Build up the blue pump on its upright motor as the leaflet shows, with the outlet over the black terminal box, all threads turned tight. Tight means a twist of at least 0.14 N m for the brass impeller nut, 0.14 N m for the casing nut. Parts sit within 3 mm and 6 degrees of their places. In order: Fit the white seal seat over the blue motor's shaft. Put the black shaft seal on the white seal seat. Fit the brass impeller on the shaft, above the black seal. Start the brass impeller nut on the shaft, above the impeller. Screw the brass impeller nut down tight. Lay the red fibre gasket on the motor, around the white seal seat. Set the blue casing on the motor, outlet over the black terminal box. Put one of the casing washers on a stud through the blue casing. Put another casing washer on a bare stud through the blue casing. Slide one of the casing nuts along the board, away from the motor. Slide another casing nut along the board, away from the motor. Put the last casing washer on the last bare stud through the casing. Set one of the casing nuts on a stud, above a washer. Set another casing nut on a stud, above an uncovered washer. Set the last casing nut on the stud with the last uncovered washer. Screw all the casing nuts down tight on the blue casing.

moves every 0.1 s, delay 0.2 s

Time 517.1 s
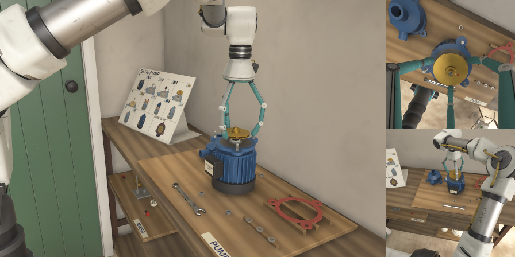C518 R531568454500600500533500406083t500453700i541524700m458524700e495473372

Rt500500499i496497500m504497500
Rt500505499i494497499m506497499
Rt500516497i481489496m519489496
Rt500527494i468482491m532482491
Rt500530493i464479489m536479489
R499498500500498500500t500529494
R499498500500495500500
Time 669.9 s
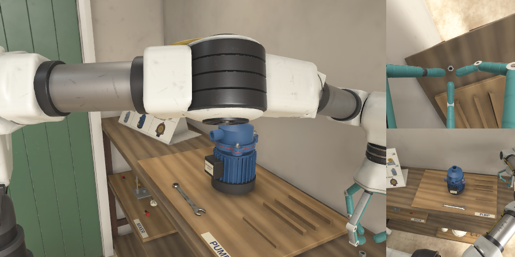C518 R591609382500600500409501541023t500482668i515509667m484509667e507514344

R498517500500504500500
R497517500500503500500
R498516500
R498513501
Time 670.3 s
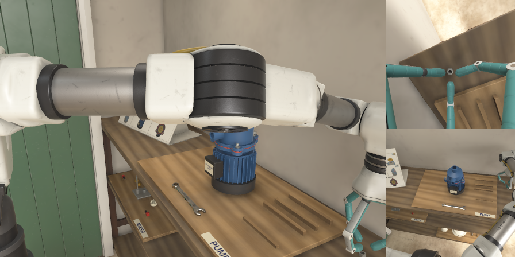C518 R590615382499600500411500545023t500482668i515509667m484509667e508517346

R498510500e501507509
Re501504508
R498501501
hold
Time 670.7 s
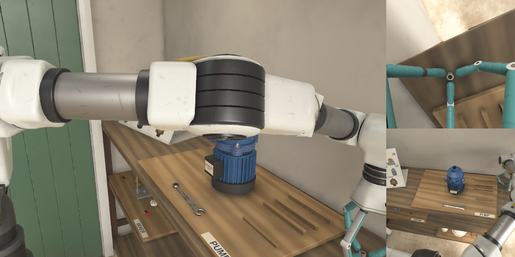C518 R590620382499600500411500546022t500483667i515509667m484509667e508520347

Rt500499501
Rt500504501i496498500m504498500
hold
Rt500504501i496497500m504498500
Rt500504501i496497500m504498500
Rt500504501i496498500m504498500
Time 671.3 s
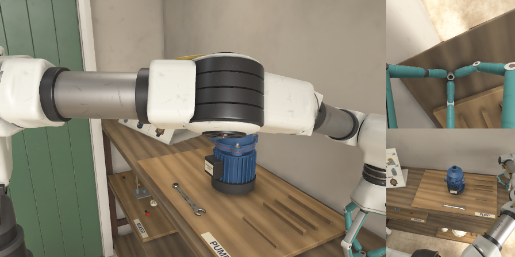C518 R591620382500600500411500546015t500487667i512507667m487507667e508520348

Rt500500501i499500500m500499500
Rt500501498i496498497m503498497
Rt500503497i495497496m505497496
Rt500503498
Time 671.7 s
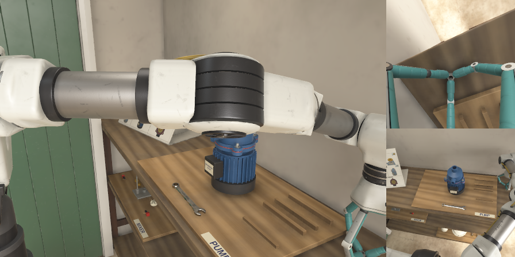C518 R591619382500600500411500546010t500489667i510506668m489506668e508520348

Ri496498498m504498498
Rt500502500
hold
hold
R498492500
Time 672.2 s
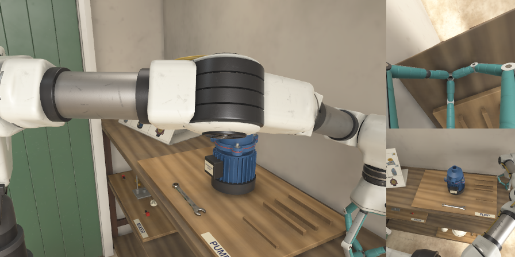C518 R590620382500600500411500546009t500489666i509505667m490506666e508520348

R497484500
R496473502500501500500
R492464505500503500500
R482460516501508500500
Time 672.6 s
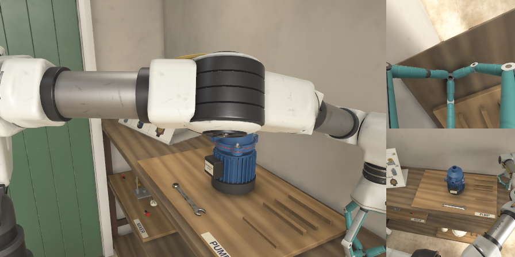C518 R590618382499600500411500546009t500489667i509505667m490506666e508519347

R470460526501513501500e494472486
R459460536502519502500e495469490
R453460541502524503500e494469493
R450462544502528504500e493472495
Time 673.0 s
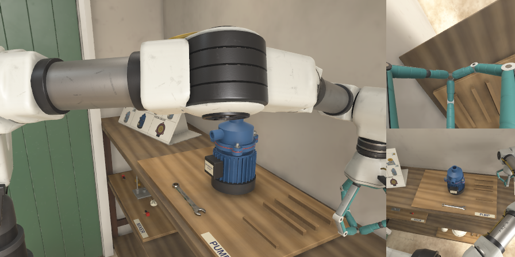C518 R585605387499600501415499553009t500489667i509505667m490506666e506510342

R449463544502530505500t500503498i497497498e493474498
R449464545502532506500e493475502
R449465545502533506500e494475506
R449466546501532506500e494476509
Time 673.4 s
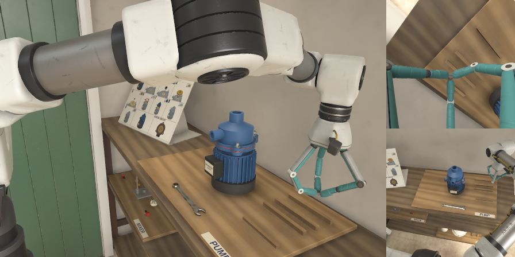C518 R568592402497600504437495578009t500489666i509505667m490506666e503498338

R449466545501531506500e493476509
R449467545501529506500e493477512
R451470543501526506500e493478514
R456476539501520505500e494481515
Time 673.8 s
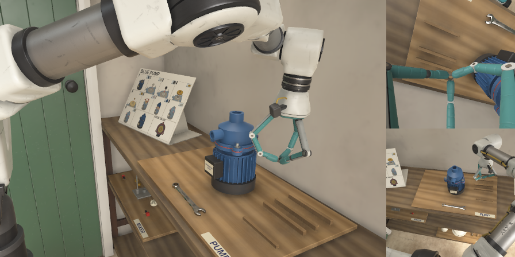C518 R550579419493599508473490596009t500489666i509505667m490506666e501488341

R462483534500515504500
R472495524500510503500
R482504516500506502500
R491507507
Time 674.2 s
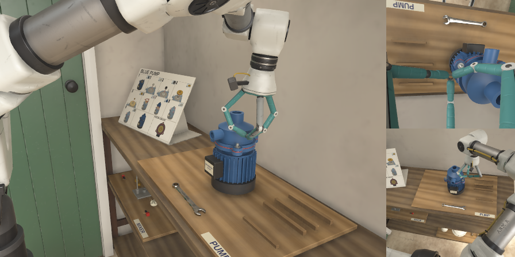C518 R533570434489599511501489599009t500489666i510505667m490506666e498480346

hold
R498500501501500500500
hold
hold
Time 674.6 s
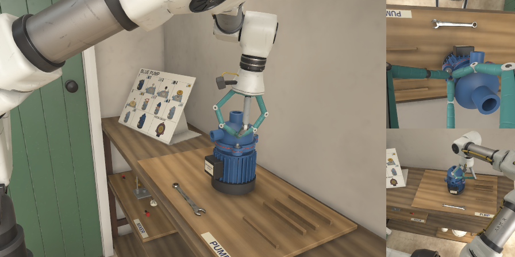C518 R529572438488599512506489599009t500489666i510505667m490506666e498479349

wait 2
R499499500
hold
R500499501
R499499501
hold
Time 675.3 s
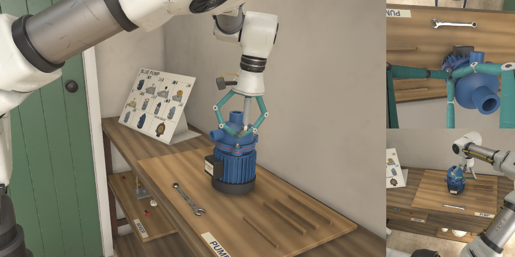C518 R529572438488599512506488599009t500489666i510505667m490506666e498480348

Ri496499499m504498499
hold
R499501500500500499500
R498504500i496498498m504498498
R498507500
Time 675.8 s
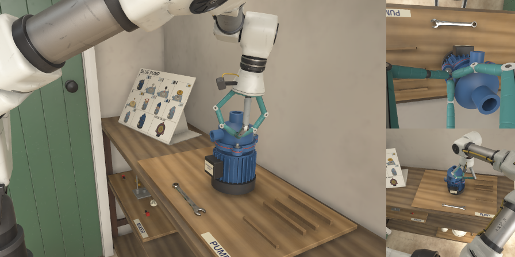C518 R529572438488599512506488599008t500490666i509505667m491505667e498480348

R498509500
R499510500
R499509500e502503503
R499507500e501502502
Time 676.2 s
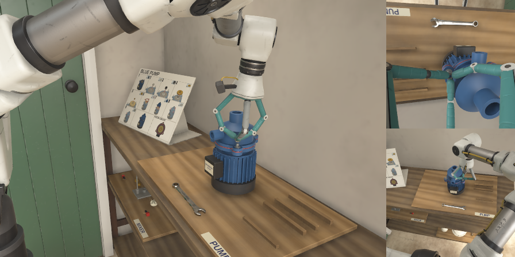C518 R529575438489599512506488599007t500490666i508505667m491505667e499481348

hold
hold
hold
R498500500t500502500i497498499m503498499
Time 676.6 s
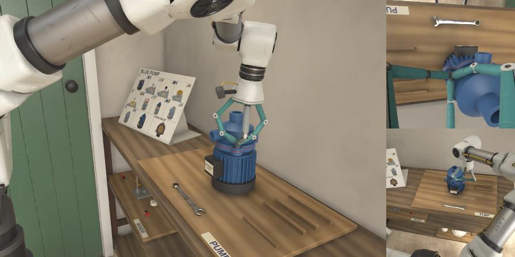C518 R529577438489599512506488599007t500490665i508505667m491505666e499481349

R498499500t500501500i499499500m501499500
Rt500499500i501500500m499500500
Rt500498500i501501500m499501500
Rt500497500i502501500m498501500
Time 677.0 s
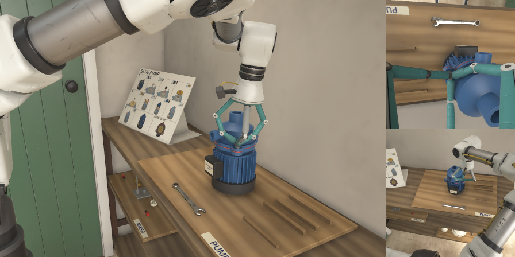C518 R529577438489599512506488599008t500490666i509505667m491505667e499481349

Rt500497500i502502500m498502500
Rt500496500i506503500m496503500
Rt500496501i506504500m496502500
Ri506504501
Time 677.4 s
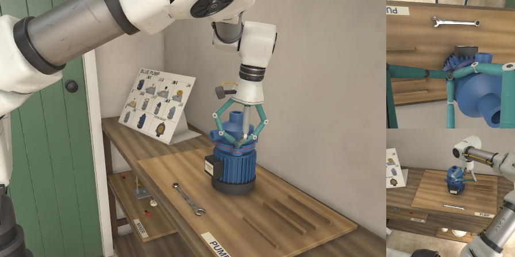C518 R529577438489599512506488599014t500487666i511506667m488507667e499481349

Rt500498501i505503501
R498497501t500499501m499500501
R498495501
R498494501i502502501
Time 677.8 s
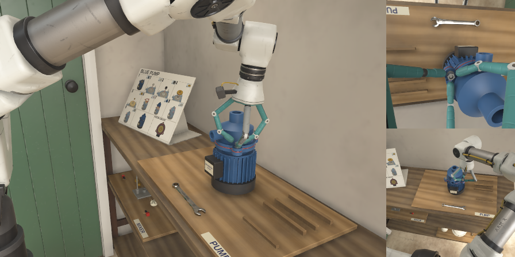C518 R529577438489599513506488599023t500483667i516509667m485509667e499481348

R499494501i500501501
R499495501i498499500
Ri497498500
hold
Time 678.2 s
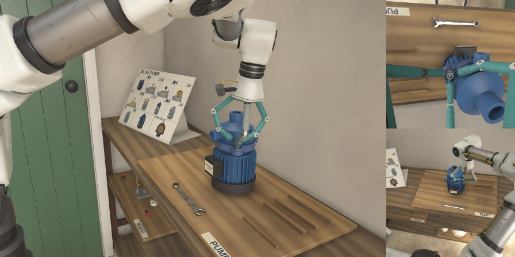C518 R529576438489599512506488599025t500482667i518511668m484509668e499480348

hold
R498485501498500498500
R498469502496500496500
R497452505493500494500e487474513
R496446508492500493500e485470520
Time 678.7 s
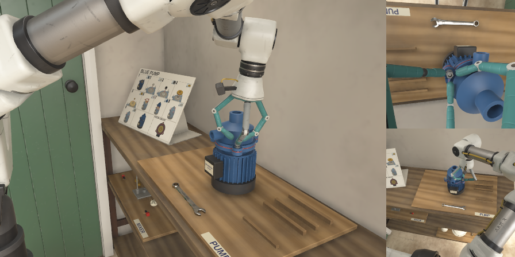C518 R529574438489599512506489599023t500482667i515509668m484509668e498480349

R497449514492500493500
R498460517494500494500
R499476512496500497500
hold
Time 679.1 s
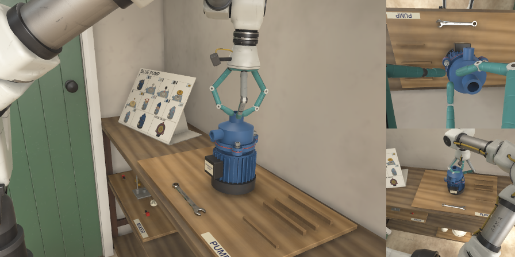C518 R529557440497600503506497600023t500482667i515509668m484509668e493470355

hold
R499499500
hold
Rt500499500m500501500
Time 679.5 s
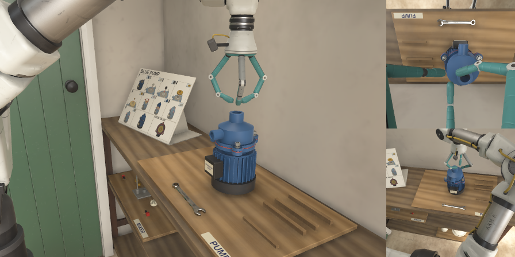C518 R529551443500600500506500600023t500482667i515509668m484509668e492467359

Rt500490510i507504510m493505510
Rt500466526i528516526m472516526
Rt500441530i551530530m449529530
Rt500443518i555532517m446531517
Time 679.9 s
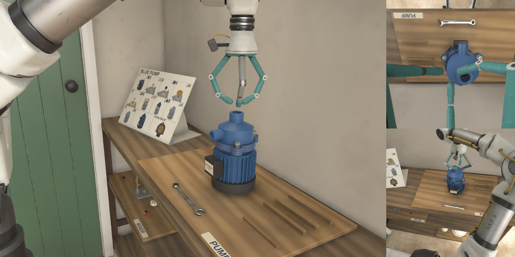C518 R529551443500600500506500600038t500474676i521512676m479513676e492467359

Rt500468505i534520504m466520504
Rt500484499i514508499m486508499
hold
Rt500496499
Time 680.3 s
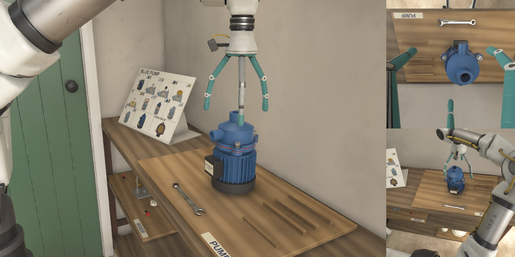C518 R529551443500600500506500600173t500410701i582547700m418547700e492467359

R499498502t500502500i498499500m502499500
R500499510t500508500i493496500m507496500
R501501520t500511500i490494500m510494500
R501508528t500502500i499499500m501500500e503508527
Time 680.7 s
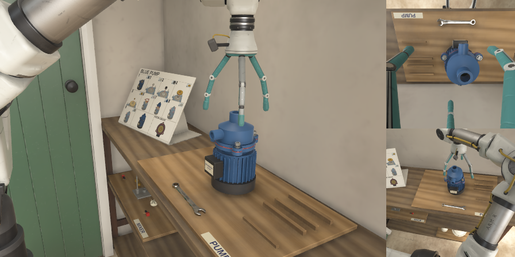C518 R529551443500600500506500600175t500406700i582547700m419547700e492467359

R502517530t500511502i485491503m515492503e504511529
R501527521t500502500i498499500m502499500e506513521
R500533510t500501499i499500499m500499499e508515509
R499531502t500507501i491495501m509495501e507512503
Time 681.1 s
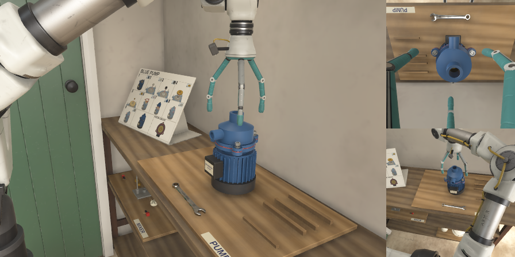C518 R530555452500600500505501600147t500419701i568539702m432540702e492469368

R498525500t500526502i467481502m533481502e506511500
R498514500t500501500i498499500m502499500
Rt500487498i517509497m483509497
Rt500484497m477513496
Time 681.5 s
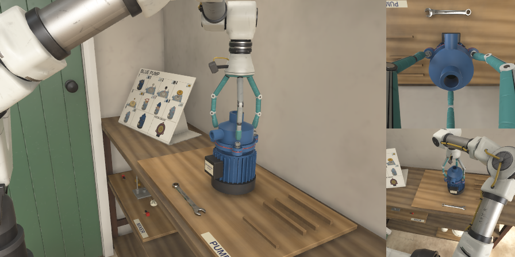C518 R531566454500600500505500600106t500435702i549528703m451528703e495473371

Ri509505498m491505498
hold
R499500501
R499504501
R499509501
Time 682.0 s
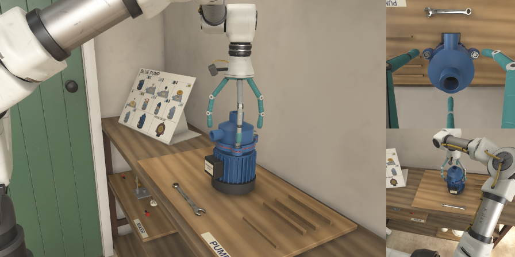C518 R531567453500600500505500600153t500417699i572541700m428542700e495474371

R498511501
R499509501
R501504502
R503501504
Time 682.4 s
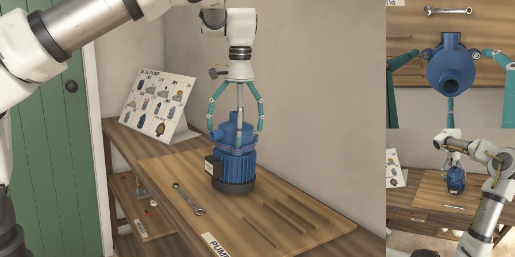C518 R531570454500600500506500600154t500417699i572541700m428541700e496476371

R501499510
R496499514
R488499509e497497505
R482498499t500505502
